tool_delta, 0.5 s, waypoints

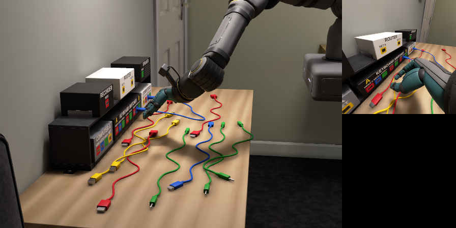R -66 332 1169, -72 69 -2, -3 0 100, 5, tips 13 25 105, 13 49 106, 5 37 62. Base. Camera 1165, 0 28 96, 100 1 0

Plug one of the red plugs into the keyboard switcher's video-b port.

R500500500500500500495t501507499i501494499m500500499 B500500500
